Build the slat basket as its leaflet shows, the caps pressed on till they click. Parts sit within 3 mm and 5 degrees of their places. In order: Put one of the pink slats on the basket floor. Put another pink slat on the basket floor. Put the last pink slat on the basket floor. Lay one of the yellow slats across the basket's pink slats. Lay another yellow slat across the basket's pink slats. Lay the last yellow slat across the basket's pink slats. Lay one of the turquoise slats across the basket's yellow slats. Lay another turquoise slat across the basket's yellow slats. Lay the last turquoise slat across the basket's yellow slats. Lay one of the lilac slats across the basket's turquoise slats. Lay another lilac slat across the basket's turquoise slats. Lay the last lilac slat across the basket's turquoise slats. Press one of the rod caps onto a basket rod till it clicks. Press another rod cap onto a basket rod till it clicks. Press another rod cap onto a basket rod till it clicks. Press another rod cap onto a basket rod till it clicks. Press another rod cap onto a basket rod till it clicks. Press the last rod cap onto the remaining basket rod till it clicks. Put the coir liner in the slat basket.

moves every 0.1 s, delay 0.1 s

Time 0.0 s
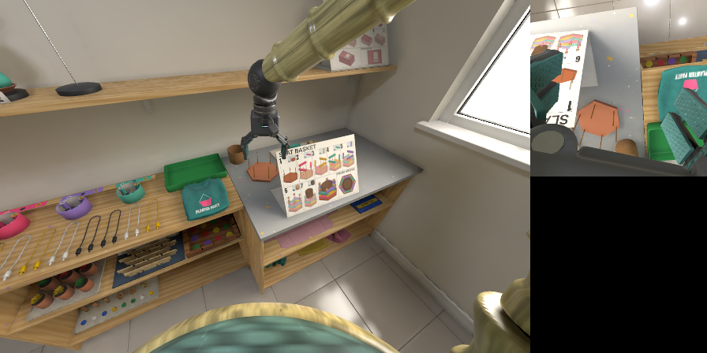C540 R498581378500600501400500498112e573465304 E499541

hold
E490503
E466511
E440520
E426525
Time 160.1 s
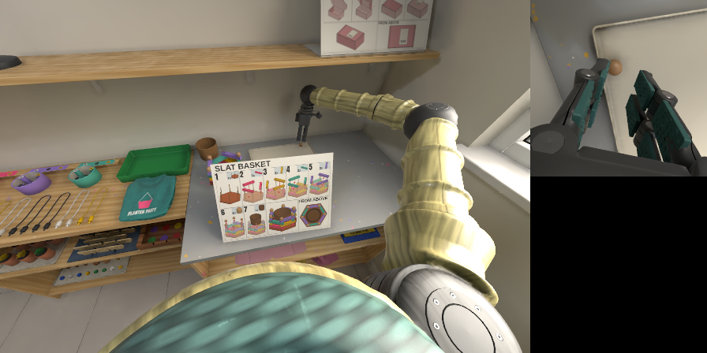C547 R551643468499600500477500403031e616566368 E480547

hold
hold
R499499500
R499505500
R499516500
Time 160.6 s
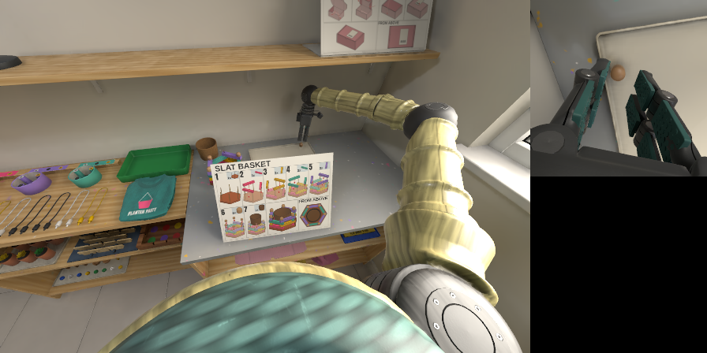C547 R552643469499600500477500403031e616566368 E480547

R499523500e497512503
R499523500
R500516500
R499507500
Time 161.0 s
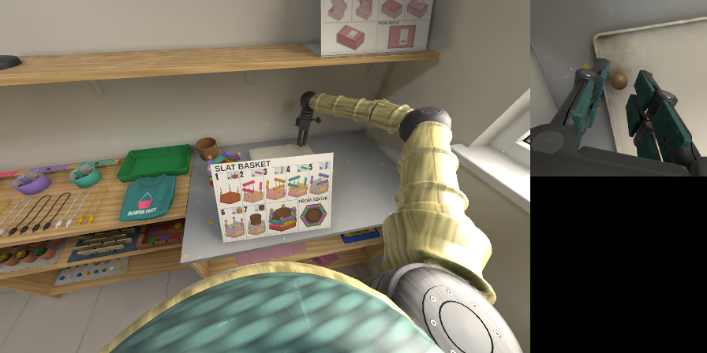C547 R552653469500600500477500403031e615570369 E480547

R499501499
hold
hold
R499499500500500500469
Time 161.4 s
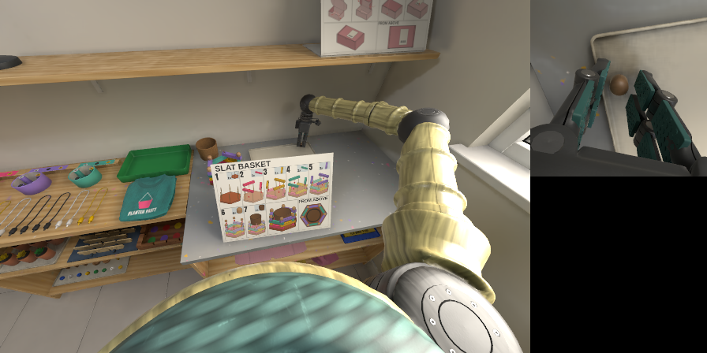C547 R552654469500600500477500403031e615570369 E480547

hold
hold
R500500499
hold
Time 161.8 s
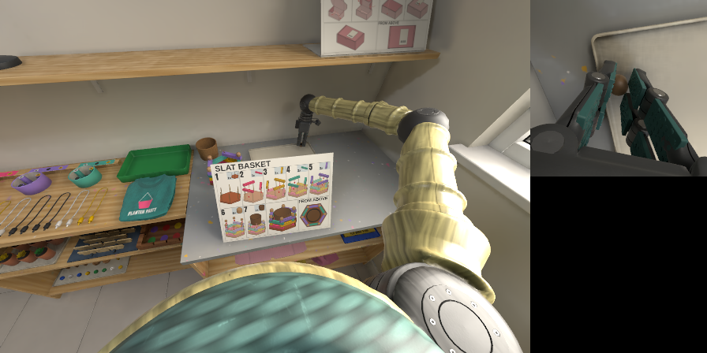C547 R551654469499600500477500403017e615570369 E480547

hold
R497485499
R492470497
R478464491500501500500e498486500
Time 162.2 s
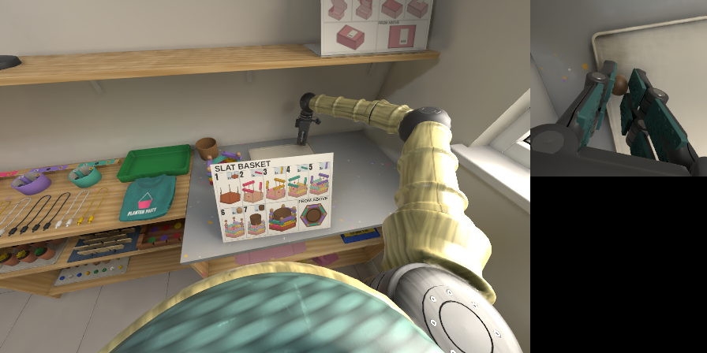C547 R550648468499600500477500403017e615567368 E480547

R463469485e493489503
R452479482e487492507
R448484481499501500500e483492509
R447488479499502500500e480492510
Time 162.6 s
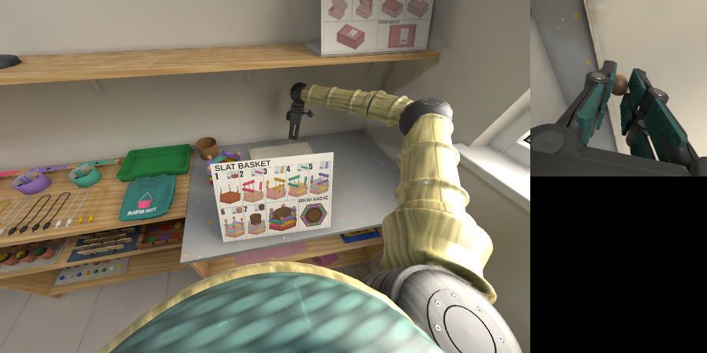C547 R532638461500600500476500403017e611563371 E480547

R447488480500502500500e480492509
R447488480e478494510
R448488480500501501500e477493510
R448488479500502501500e475491510
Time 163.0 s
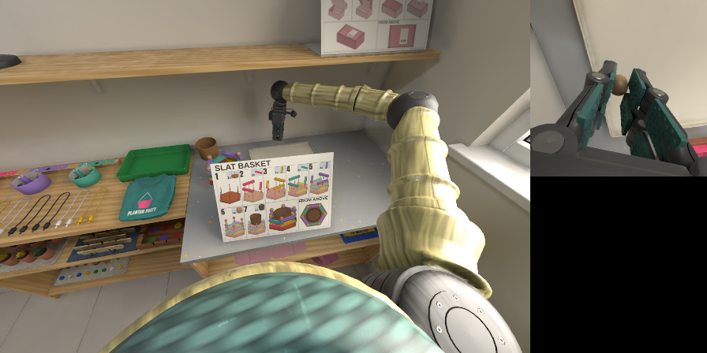C547 R509632452500600500473500404017e601559375 E480547

R448488479e472493511
R448488480500501500500e470494511
R448490480e469494510
R447489480500501500500e465492510
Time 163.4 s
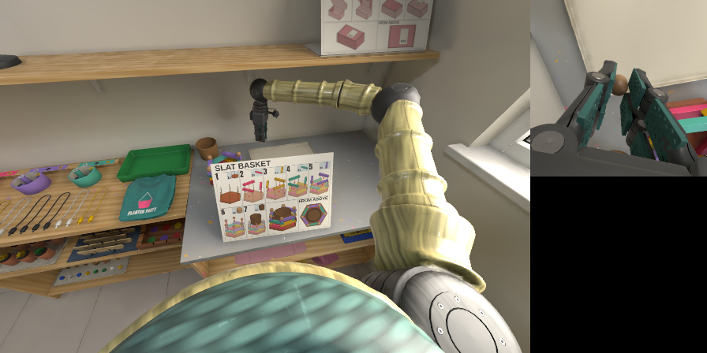C547 R487628444500600500472500404017e589556380 E480547

R448489480500502500500e465493509
R448491480e464493508
R448494480500501501500e464495507
R448497480500502501500e462499507
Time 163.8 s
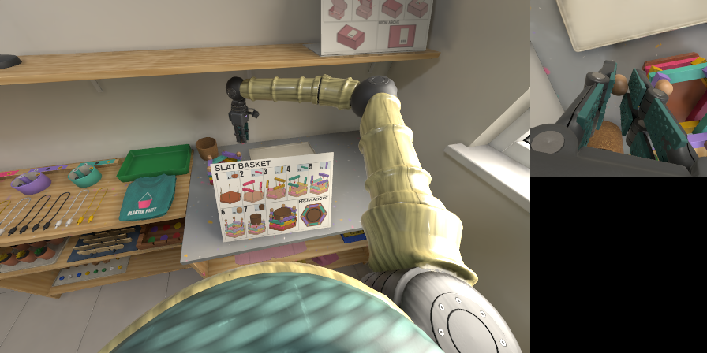C547 R464624435500600500469500405017e573553383 E480547

R451499481e462499506
R461501484500501500500e469500504
R472501489500501500500
R486501494
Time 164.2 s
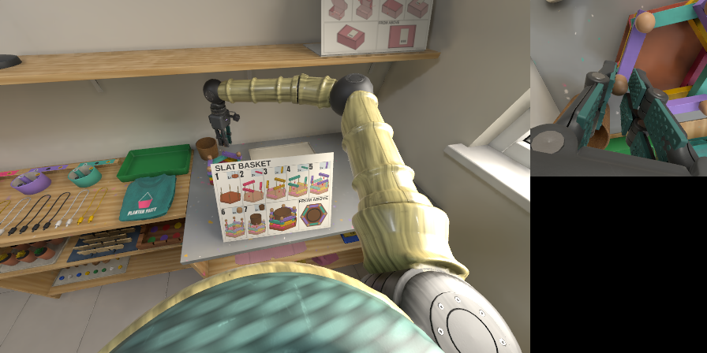C547 R447624428500600500467500405017e559553385 E480547

hold
hold
hold
R500507500
